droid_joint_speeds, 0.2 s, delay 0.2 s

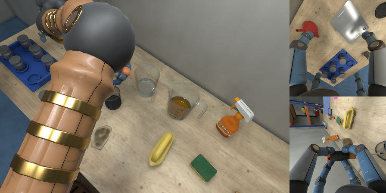R joints -17 110 -127 83 96 -115 24, 637 40 276, 27 -83 -49, 58 55 -60, 39, tips 0 -28 178, 31 0 178, -1 30 178, -29 1 179. L joints 65 85 -80 99 86 -100 123, 677 440 245, 0 0 -100, 0 -100 0, 195, tips 0 110 179, 110 0 179, 0 -110 179, -110 0 179. Torso joints 412. Camera 358 -271 823, 41 30 -86, 64 -77 4

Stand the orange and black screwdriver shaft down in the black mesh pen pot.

[-0.06, -0.22, -0.04, -0.11, -0.08, 0.11, 0.08, 0.88, 0.000, 0.000, 0.000, 0.000, 0.000, 0.000, 0.000, 0.000, 0.000, 0.000, 0.000, 0.000, 0.00, 0.00, 0.00, 0.00, 0.00, 0.00, 0.00, 0.00, 0.000, 0.000, 0.000, 0.000, 0.000, 0.000, 0.000, 0.000, 0.000, 0.000, 0.000, 0.000, 0.001]
